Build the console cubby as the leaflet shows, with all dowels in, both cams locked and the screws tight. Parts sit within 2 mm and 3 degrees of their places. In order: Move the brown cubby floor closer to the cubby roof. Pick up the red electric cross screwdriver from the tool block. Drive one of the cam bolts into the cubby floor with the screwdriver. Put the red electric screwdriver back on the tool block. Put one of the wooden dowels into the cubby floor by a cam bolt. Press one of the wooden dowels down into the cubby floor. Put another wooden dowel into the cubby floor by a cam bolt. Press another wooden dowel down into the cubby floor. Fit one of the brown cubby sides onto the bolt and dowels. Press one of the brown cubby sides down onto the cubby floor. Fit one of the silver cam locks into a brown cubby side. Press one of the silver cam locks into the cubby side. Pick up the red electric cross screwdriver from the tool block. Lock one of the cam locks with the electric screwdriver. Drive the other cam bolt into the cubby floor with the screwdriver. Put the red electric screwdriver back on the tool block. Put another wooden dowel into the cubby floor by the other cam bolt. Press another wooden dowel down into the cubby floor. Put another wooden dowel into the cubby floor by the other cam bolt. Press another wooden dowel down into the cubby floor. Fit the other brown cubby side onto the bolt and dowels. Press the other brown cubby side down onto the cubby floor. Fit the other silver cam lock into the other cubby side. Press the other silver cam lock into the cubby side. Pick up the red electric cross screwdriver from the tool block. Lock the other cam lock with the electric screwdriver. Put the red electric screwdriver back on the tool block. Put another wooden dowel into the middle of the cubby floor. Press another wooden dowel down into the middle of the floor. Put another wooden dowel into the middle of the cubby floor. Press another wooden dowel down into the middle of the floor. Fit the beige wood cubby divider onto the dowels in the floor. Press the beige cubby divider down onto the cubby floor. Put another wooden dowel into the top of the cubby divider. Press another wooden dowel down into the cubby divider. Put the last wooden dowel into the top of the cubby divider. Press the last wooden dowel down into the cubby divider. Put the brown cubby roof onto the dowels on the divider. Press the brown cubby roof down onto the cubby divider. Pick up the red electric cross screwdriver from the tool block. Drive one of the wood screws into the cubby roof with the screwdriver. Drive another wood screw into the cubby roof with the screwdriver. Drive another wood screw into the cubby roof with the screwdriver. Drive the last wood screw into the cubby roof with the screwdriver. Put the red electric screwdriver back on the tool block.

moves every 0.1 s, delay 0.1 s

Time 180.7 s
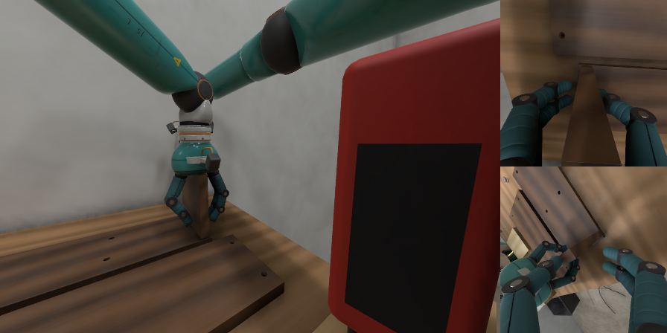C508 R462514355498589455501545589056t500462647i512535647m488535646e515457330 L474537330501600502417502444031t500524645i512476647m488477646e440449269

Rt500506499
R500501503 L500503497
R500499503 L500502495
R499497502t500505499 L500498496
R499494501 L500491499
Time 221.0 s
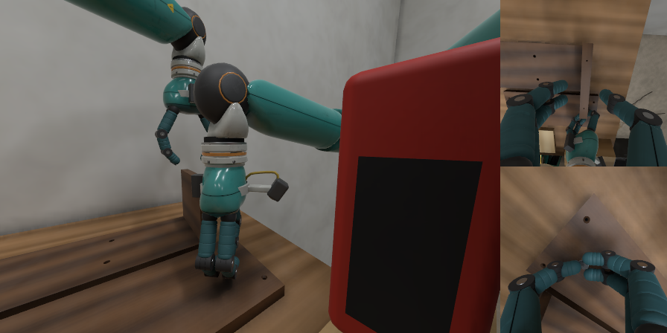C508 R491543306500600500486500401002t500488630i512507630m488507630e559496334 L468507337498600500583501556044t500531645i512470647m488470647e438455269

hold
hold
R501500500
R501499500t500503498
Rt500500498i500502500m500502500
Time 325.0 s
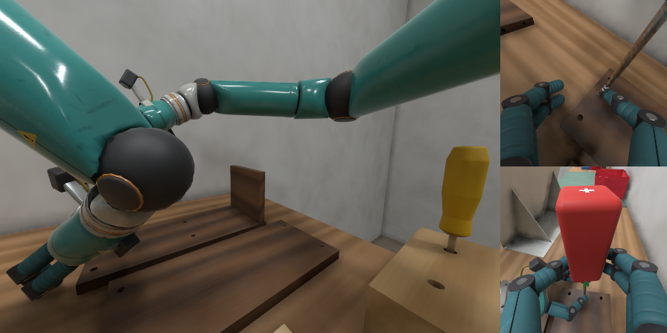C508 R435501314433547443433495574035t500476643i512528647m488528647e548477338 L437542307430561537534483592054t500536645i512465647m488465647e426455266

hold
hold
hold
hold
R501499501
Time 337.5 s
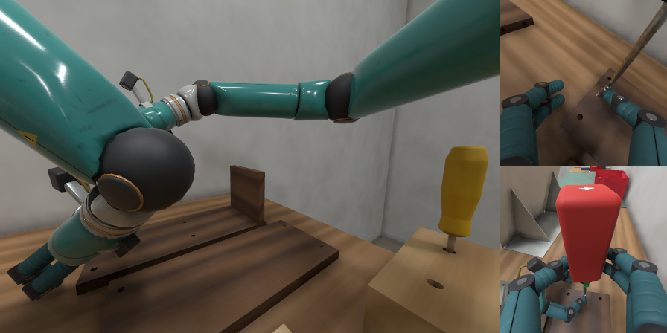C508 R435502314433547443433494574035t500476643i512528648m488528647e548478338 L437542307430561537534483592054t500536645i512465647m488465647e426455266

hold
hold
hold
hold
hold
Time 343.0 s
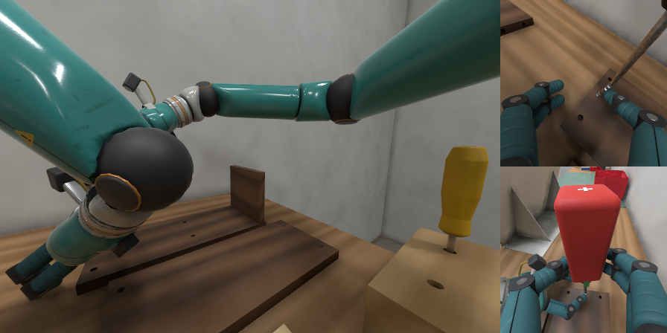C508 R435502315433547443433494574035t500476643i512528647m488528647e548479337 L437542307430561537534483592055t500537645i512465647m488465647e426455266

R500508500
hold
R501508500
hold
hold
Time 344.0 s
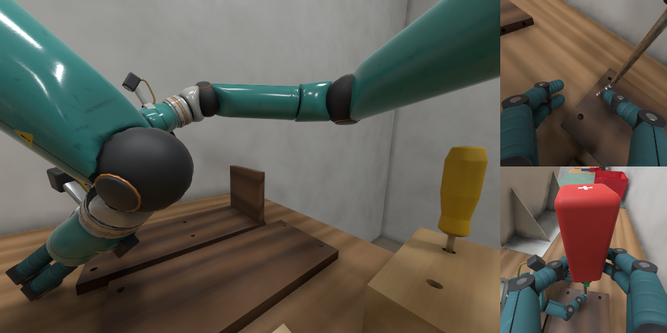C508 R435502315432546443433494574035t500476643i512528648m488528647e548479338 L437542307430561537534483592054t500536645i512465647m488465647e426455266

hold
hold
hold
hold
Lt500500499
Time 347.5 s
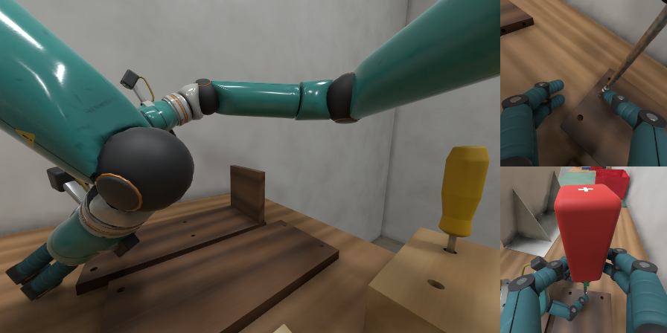C508 R436501314433547443433495574035t500476643i512528648m488528647e548478337 L437542307430561537534483592054t500536645i512465647m488465647e426455266

R501500502
hold
Lt500499501
hold
hold
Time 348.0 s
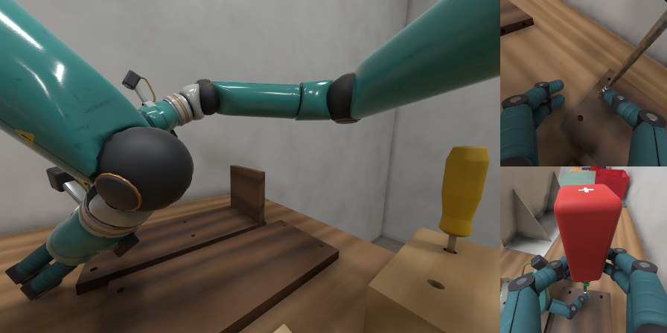C508 R436501314433547443433495574035t500476643i512528648m488528647e549478337 L437542307430561537534483592054t500537645i512465647m488465647e426455266

R500501500
R500503500
R500504500 Lt500498499
L499501500
R500505500
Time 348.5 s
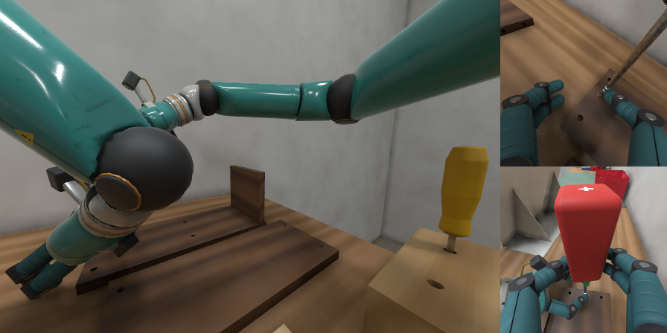C508 R436502314433547443433495574035t500476643i512528648m488528647e548479338 L437542307430561537534483592055t500537646i512465647m488465647e426455266

hold
R501502501
R501501501 Lt500497500
Lt500498500
R500501500
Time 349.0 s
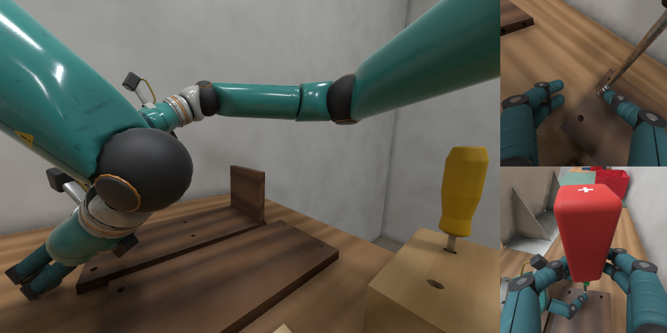C508 R436502314433547443433495574035t500476643i512528647m488528647e548479337 L436542307430561537534483592054t500536645i512465647m488465647e426455266

R500500500
R500499500
Lt500499500
hold
hold
L501500501
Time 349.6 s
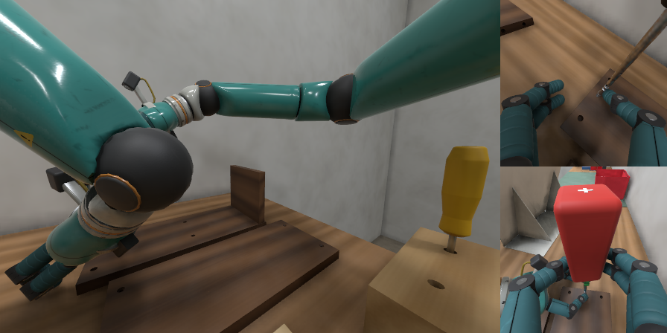C508 R436502314433547442433495574035t500476643i512528648m488528647e548479337 L437542307430561537534483592053t500536645i512465647m488465647e426455266

L503500502
R501499501 L505500503
R501499502499500500500 L505500503t500501500
R501499502498500501500
R501499501498500501500
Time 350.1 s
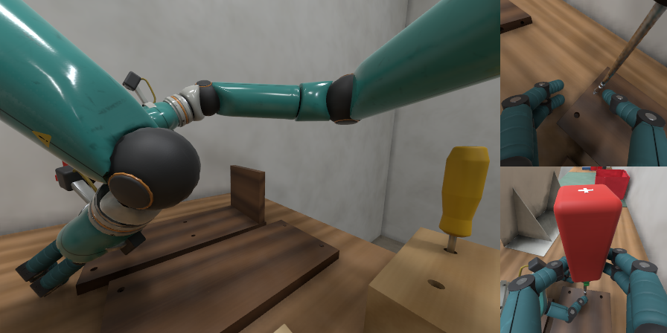C508 R436502315433547442433495574035t500476643i512528648m488528647e548479337 L438542308430561537534483593053t500535645i512465647m488465647e427455267

R501499502498500501500
R501499502498500501500
R501499501498501501500
R501499501
hold
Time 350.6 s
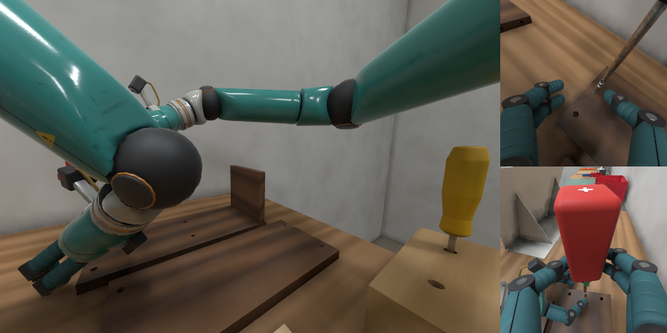C508 R436502315432543441433496574035t500476643i512528648m488528647e549481337 L438542308430561537534483592054t500536645i512465647m488465647e427455267

R501499501
hold
hold
hold
R500498500
hold
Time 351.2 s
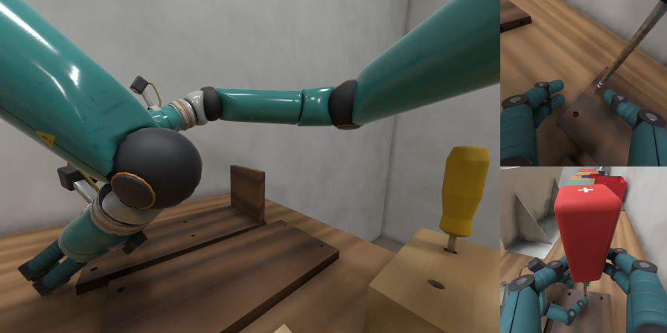C508 R436502316432543441433496574035t500476643i512528648m488528647e550481337 L438542308430561537534483592054t500536645i512465647m488465647e427455267

hold
hold
R501500500
R501501500
R501502500e500499500
R500502500e500499500
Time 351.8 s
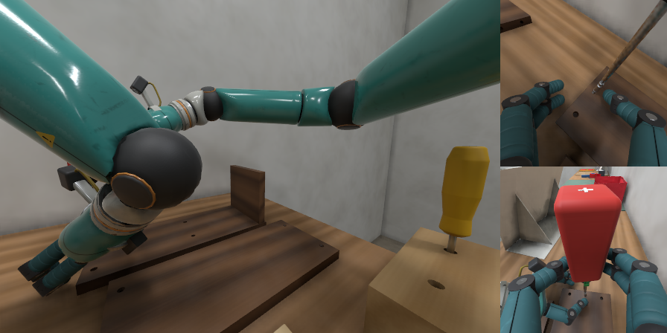C508 R436502316432542441433496574035t500476643i512528648m488528647e550481337 L438542308430561537534483592054t500536645i512465647m488465647e427455267

R500503500500500500500
R500505500
R501505500
R501506500
R501507501
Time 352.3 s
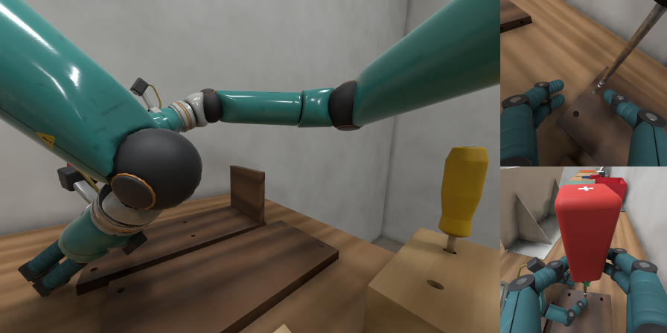C508 R436502316431542440433496574035t500476643i512528648m488528647e549482337 L438542308430561537534483592054t500536645i512465647m488465647e427456267

R500508501
hold
hold
R501507500500500499500
hold
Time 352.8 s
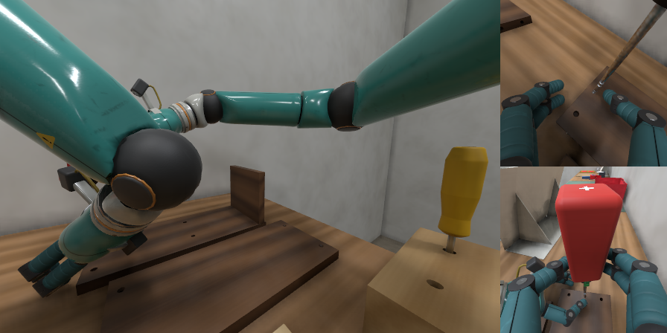C508 R436502316431541440433496574035t500476643i512528648m488528647e549482337 L438542308430561537534483592054t500536645i512465647m488465647e427456267

hold
hold
hold
hold
hold
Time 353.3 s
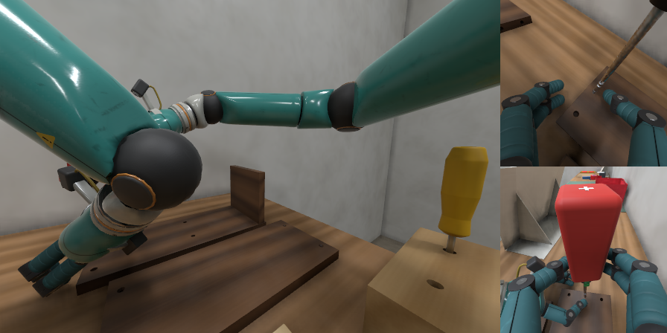C508 R436503316431541440433496574035t500476643i512528648m488528647e549482337 L438542308430561537534483592054t500536645i512465647m488465647e427456267

hold
hold
hold
hold
hold
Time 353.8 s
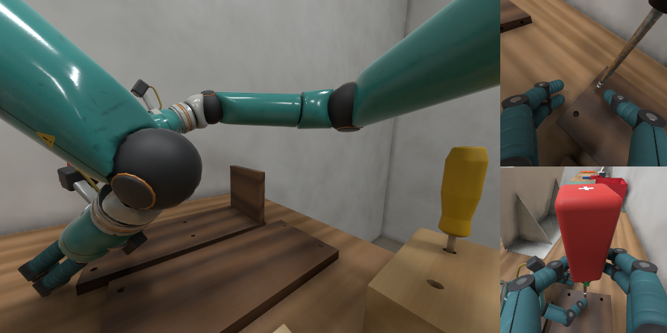C508 R436503316432541440433496574035t500476643i512528648m488528647e549482337 L438542308430561537534483592054t500536645i512465647m488465647e427456267

hold
hold
hold
hold
hold
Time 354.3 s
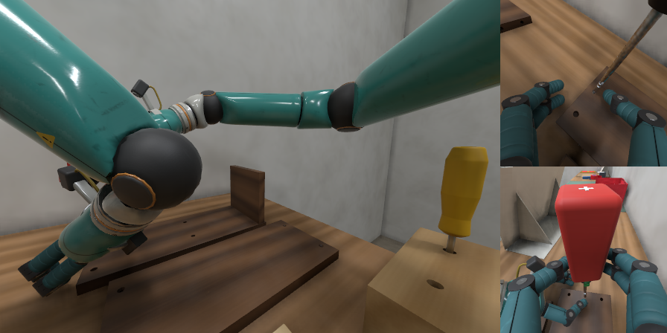C508 R436503316432541440433496574035t500476643i512528648m488528647e549482337 L438542308430561537534483592054t500536645i512465647m488465647e427455267

hold
hold
hold
hold
hold
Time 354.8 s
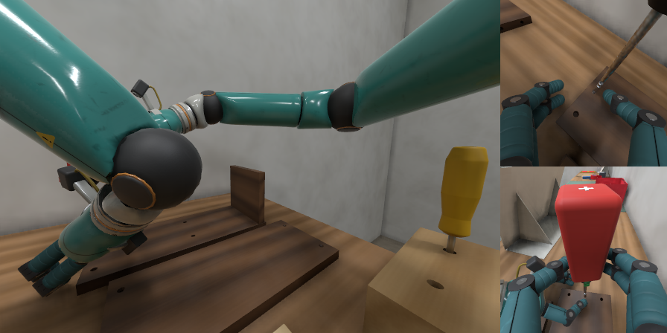C508 R436503316432541440433496574035t500476643i512528648m488528647e549483337 L438542308430561537534483592054t500536645i512465647m488465647e427455267

hold
hold
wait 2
R501504500
R501502500
R500500501
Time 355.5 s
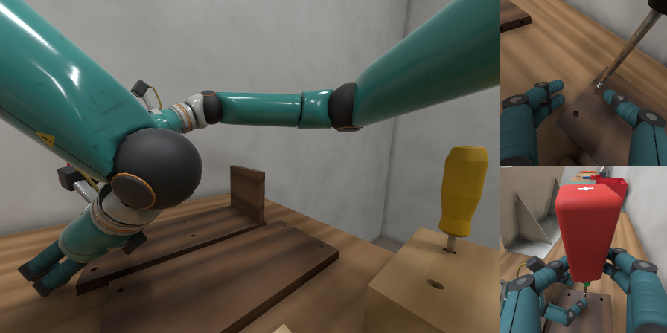C508 R436503316432541440433496574035t500476643i512528648m488528647e549482337 L438542308430561537534483592054t500536645i512465647m488465647e427455267

R500499501
R500499500
hold
hold
R501500500 L503498499
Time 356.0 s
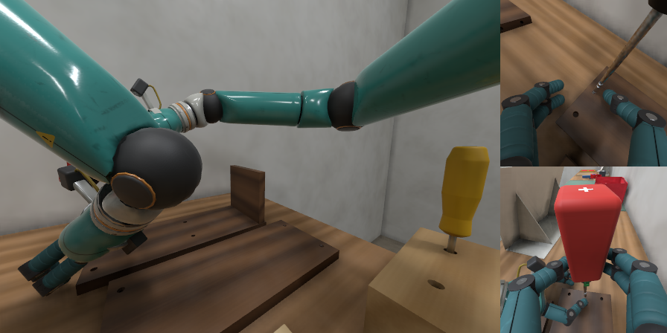C508 R436502316432542440433496574035t500476643i512528648m488528647e549482337 L438542308430561537534483592054t500536645i512465647m488465647e427455267

R501501500 L506496498
R500502500 L508495497
R500504500 L510494497
R500506500 L510493497
R501507501 L510493497
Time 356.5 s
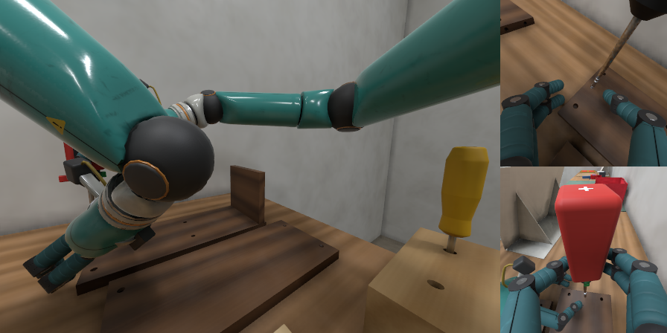C508 R436503316432542440433496574035t500476643i512528648m488528647e549482337 L442539307430561537534483592054t500536645i512465647m488465647e429454267

R501508501 L508494497
R501509500 L506495498
R500509500 L503498499
R500510500 L501500500
hold
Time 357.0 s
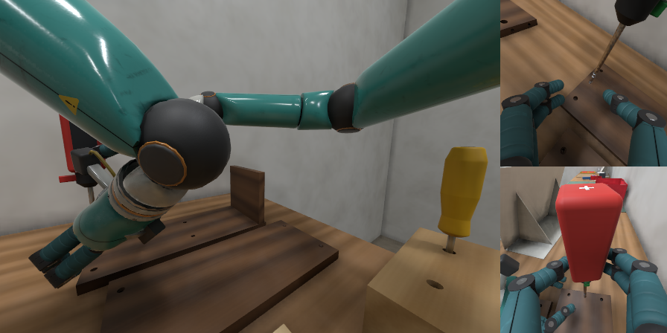C508 R436503316431541440433495574035t500476643i512528648m488528647e549483337 L445537305430561537534483592054t500536645i512465647m488465647e431453267

R501511501
hold
R501512500
hold
R501513500t500533484i500466486m500468487
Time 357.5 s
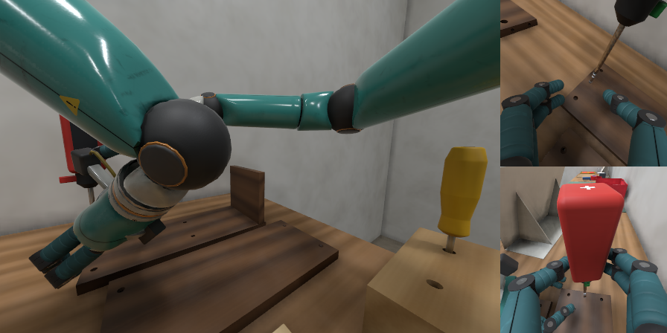C508 R436503316431541440433495574034t500477643i512529648m488529647e549483337 L445537305430561537534483592054t500536645i512465647m488465647e431453267

hold
R501514501e501500500
hold
R501514501
hold
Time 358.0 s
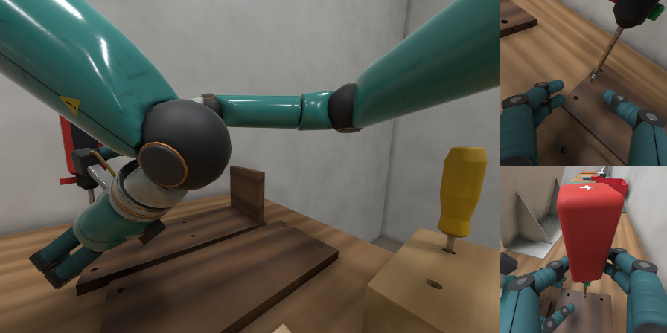C508 R436504316431541440432495574034t500476643i512528648m488529647e549483337 L445537305430561537534483592054t500536645i512465647m488465647e431453267

R500514500
R500514500
R501514501
R501515501
hold
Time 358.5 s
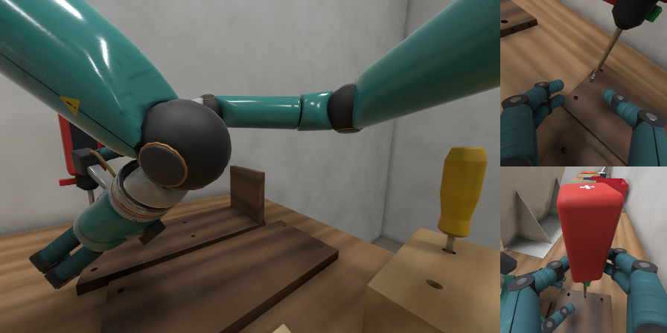C508 R436504316432541440432495573034t500477643i512528648m488529647e549483337 L445537305430561537534483592054t500536645i512465647m488465647e431453267

hold
R501515501
hold
hold
R501516501
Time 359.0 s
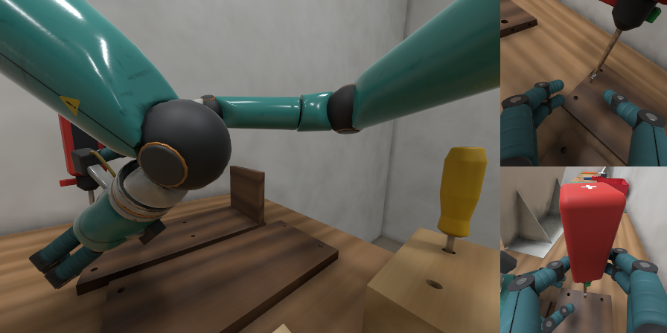C508 R436504316432541439432495573034t500477643i512529648m488529647e549484337 L445537305430561537534483592054t500536645i512465647m488465647e431453267

hold
hold
hold
hold
hold
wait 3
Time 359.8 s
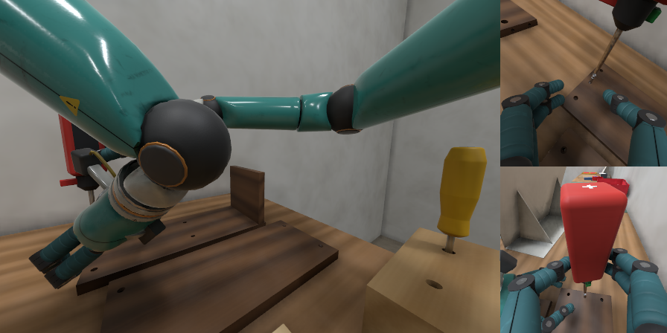C508 R436504316432540439432495573034t500477642i512529648m488530647e549484337 L445537305430561537534483592054t500536645i512465647m488465647e431453267

L499501502
hold
hold
L499501501
hold
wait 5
